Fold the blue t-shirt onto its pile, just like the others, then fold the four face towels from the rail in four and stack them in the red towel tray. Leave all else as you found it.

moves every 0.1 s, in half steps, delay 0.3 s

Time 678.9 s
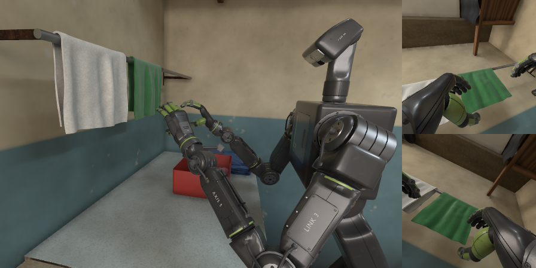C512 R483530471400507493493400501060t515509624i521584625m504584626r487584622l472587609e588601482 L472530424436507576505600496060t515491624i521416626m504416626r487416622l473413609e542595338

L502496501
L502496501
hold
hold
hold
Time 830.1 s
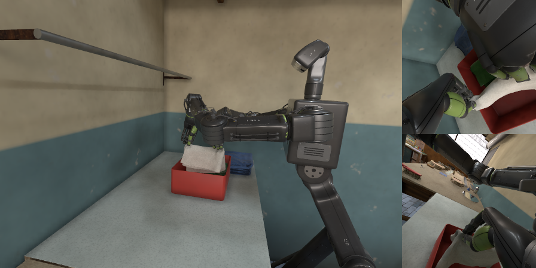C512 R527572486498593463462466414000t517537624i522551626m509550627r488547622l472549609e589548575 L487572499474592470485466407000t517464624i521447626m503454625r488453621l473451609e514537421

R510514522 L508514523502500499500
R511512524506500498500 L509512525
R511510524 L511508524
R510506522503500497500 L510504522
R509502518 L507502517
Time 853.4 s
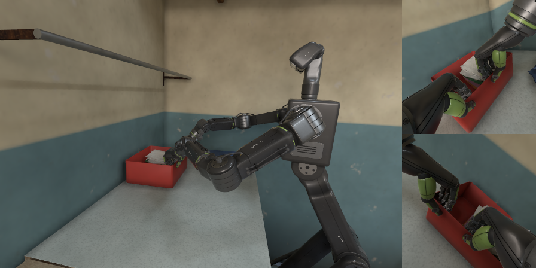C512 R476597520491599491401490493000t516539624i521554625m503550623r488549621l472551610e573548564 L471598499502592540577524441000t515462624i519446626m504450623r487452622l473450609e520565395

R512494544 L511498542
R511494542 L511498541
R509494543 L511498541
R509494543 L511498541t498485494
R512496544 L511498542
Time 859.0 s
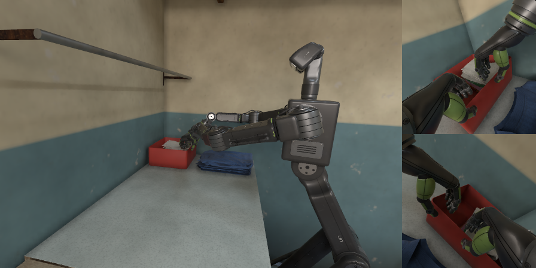C512 R490590583491599490401490493022t515528624i521565625m504565626r488566622l472568610e594544583 L485591561501592540577525441026t515474624i521432625m504433625r488432622l473430610e521549452

R512460474e506480507 L512460468
R513466472 L512466468
R512472474 L511474472
R509482481 L509482479
R505490488 L505490486
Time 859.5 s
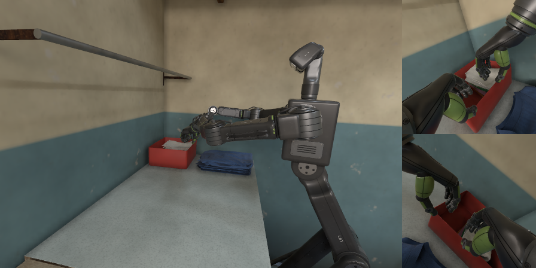C512 R492579578490599491401490493022t515528624i521565625m504565626r488566622l472568610e597538585 L487580556501592540577525441027t515474624i521432625m504432625r488432622l473430610e516544444

hold
hold
hold
R501492487t500494501i500506500m500507500r500507500l500507500 L502492485500498500500t500507500i500493500m500493500r500493500l500493500
R500486477499500502500t500482500i500518500m500515500r500514500l499518500 L500486471t500519500i500481500m500481500r500485500l500481500
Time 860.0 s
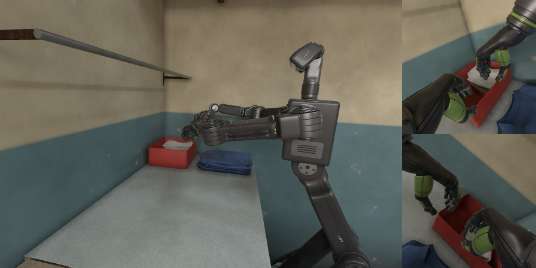C512 R494576575491599491401490493022t515528624i521565625m504565626r488566622l472568610e598538586 L488577552502592540577525441027t515474624i521432625m504432625r488432622l473430610e515543442

R499482465499502502500t500471500i500529500m500529500r500523501l498527497 L499480457499496502500t500529500i500471500m500472500r500476501l499474496
R497480457499504502500t500473500i500524500m500525500r500525500l499522495 L498476445499494502500t500524500i500479500m500477500r500481501l500480495
R497476451499502502500i500516499m500518499l502512496 L499472436497494503500t500514500i500488499m500487500r500484499e485486450
R498474447499502504500r500510499l502505498 L498472430497494503500m500495500l500496498e486482446
R498474445499504504500i500503500l501502499 L497472428497494505500e487484445
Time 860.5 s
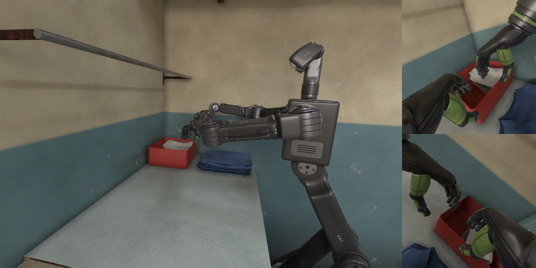C512 R493574570489599490401489494067t515506625i521589626m504588626r488585623l470591608e598537586 L488574546499592540578525443073t515497625i521408626m504409625r488412623l472407608e512543434

R498476447497504505500 L497474428497494505500
R498480447r500501500 L497476428497494503500
R498480447499502502500 L497478426497494503500
R500480446499504504500e483490492 L497480426497494503500
R500482446497504505500e486490493 L497484426497494503500
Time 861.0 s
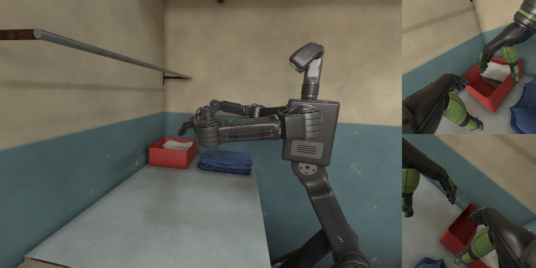C512 R492568557485598488401485498090t515494625i521600625m504599625r488599622l473597606e596535585 L487567527493593537580527447090t515506624i521401625m504401625r488401622l472401605e509539418

R500482446497502505500 L499484428497496503500
R500484446499502504500 L499486426497496503500
R501484448499502504500 L497486426497494503500e510486437
R502486446497502505500 L497488426499494502500e513484441
R503486448497504505500 L499488426499494502500
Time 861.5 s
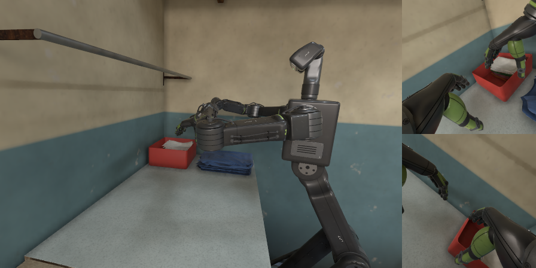C512 R492563542481597487402481501090t515494625i521599626m504599625r487600622l473596606e592534583 L486563507489593534582528451090t515506624i521401625m504401625r488401622l472400605e510537400

R503488449499504504500 L499490426497494503500
R503486449500502506500 L499490426497494503500
R503488449500502506500 L499490428497494503500
R504492453499502504500 L501492434498494501500
R505492457499502504500 L500494440498496501500
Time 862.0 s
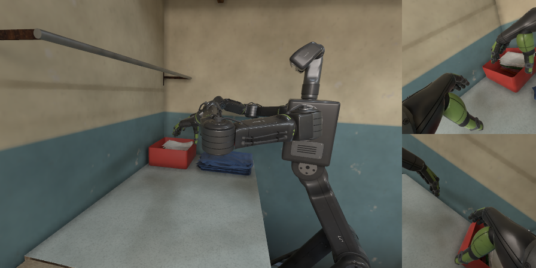C512 R491560528476596487403477504090t515494625i521599626m504599625r487600622l473596606e587534580 L484560487484593532584530455090t515506624i521401625m504401625r488401622l472400605e515534382

R504494468499502502500 L500496452499496502500
R504496478499502502500 L500498469
R504498491 L500498485498498501500
L503498497
R502498501
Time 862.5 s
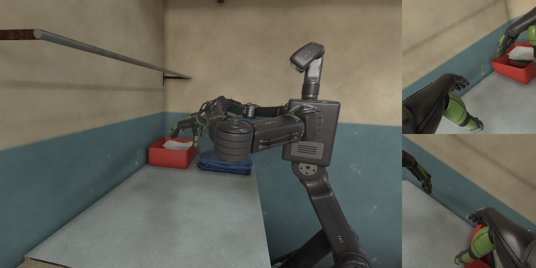C512 R492558517472595486404473506090t515494625i521599626m504599625r487600622l473596606e582535576 L484559471480593530586531459090t515506624i521401625m504401625r488401622l472400605e522533370

hold
hold
hold
R503498503 L503498503
hold
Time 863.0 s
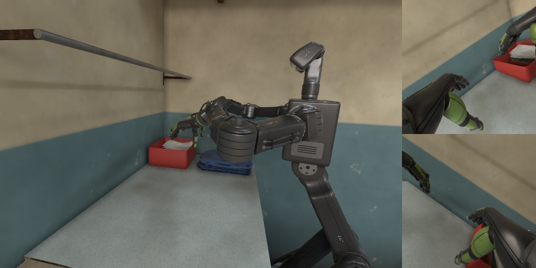C512 R492558516472595486404472506090t515494625i521599626m504599625r487600622l473596606e582535576 L484559469480594529586531459090t515506624i521401625m504401625r488401622l472400605e522533369

L503498503
R504498501
R504498501
hold
B497502502
B487507506
B473514512
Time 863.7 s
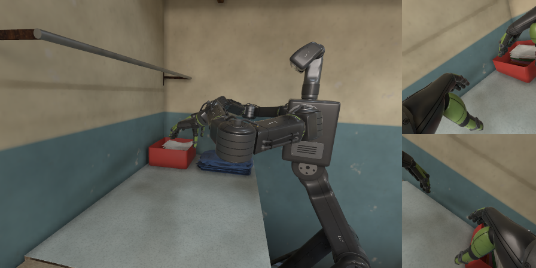C512 R492558517472595486404472507090t515494625i521599626m504599625r487600622l473596606e582535576 L484559470480594529586531459090t515506624i521401625m504401625r488401622l472400605e522533370

B461521518
B454525522
B451527523
B453525521
B461521518
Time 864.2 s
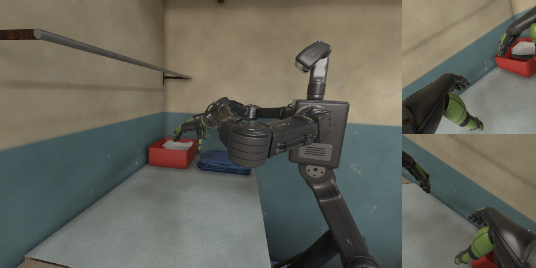C512 R499558501472595484404472502090t515494625i521599626m504599625r487600622l473596606e588535561 L493559454479594528588530462090t515506624i521401625m504401625r488401622l472400605e538533350

B472515514
B486508507
hold
hold
hold
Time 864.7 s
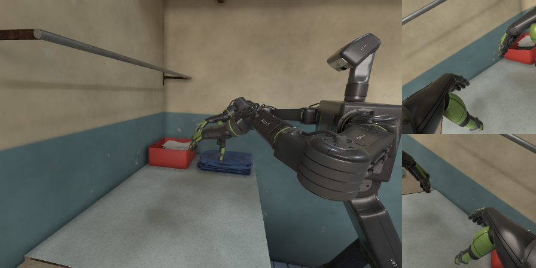C512 R512558472473595484404472496090t515494625i521599626m504599625r487600622l473596606e595535542 L509558425477594527590531469090t515506624i521401625m504401625r488401622l472400605e557534331

hold
hold
hold
hold
hold
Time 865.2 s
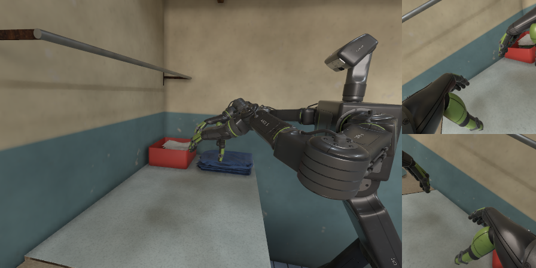C512 R510559474474595483404472496090t515494625i521599626m504599625r487600622l473596606e594535542 L508559426477594526590530469090t515506624i521401625m504401625r488401622l472400605e557533330

hold
hold
hold
hold
hold
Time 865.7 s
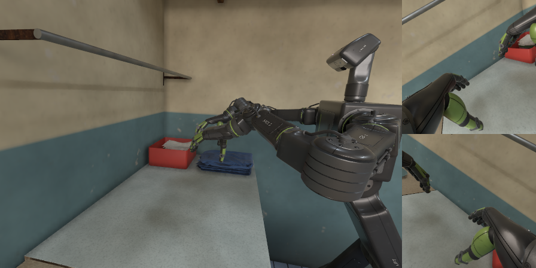C512 R511558473473595483404472496090t515494625i521599626m504599625r487600622l473596606e595535542 L508559426477594527590531469090t515506624i521401625m504401625r488401622l472400605e557533330

hold
hold
hold
hold
hold
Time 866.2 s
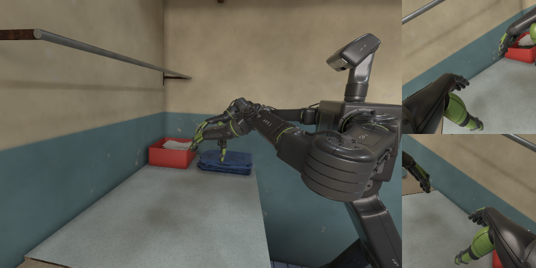C512 R511558473473595483404472496090t515494625i521599626m504599625r487600622l473596606e595535542 L508559425477594527590531469090t515506624i521401625m504401625r488401622l472400605e557533330

hold
hold
hold
hold
hold
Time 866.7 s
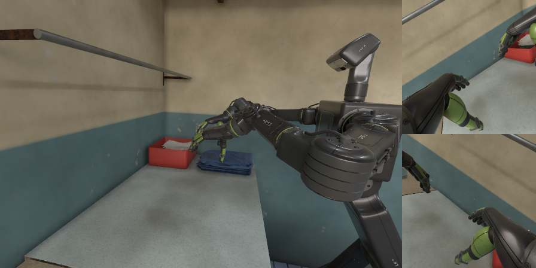C512 R511558473473595483404472496090t515494625i521599626m504599625r487600622l473596606e595535542 L508559426477594527590531469090t515506624i521401625m504401625r488401622l472400605e557533330

done
